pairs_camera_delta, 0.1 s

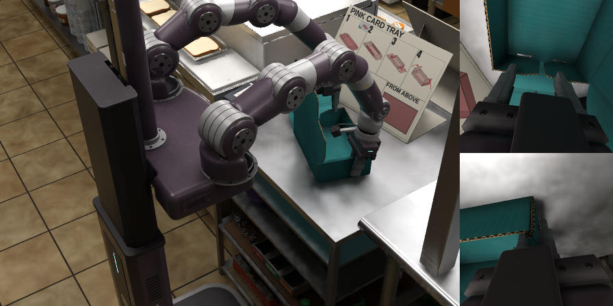R 363 48 1887, -13 78 62, 21 63 -75, 15. L 291 -139 2028, 6 76 64, -98 16 -10, 66. Base. Camera 1287, -4 -77 -64

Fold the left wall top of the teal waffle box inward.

R: position x=+0 y=+4 z=+4 rotation rx=+0.4 ry=-0.2 rz=+0.2 grip=-3 | L: position x=+0 y=+4 z=+3 rotation rx=-0.2 ry=-0.2 rz=+0.2 | base forward=+0 left=+0 turn_left=+0.0
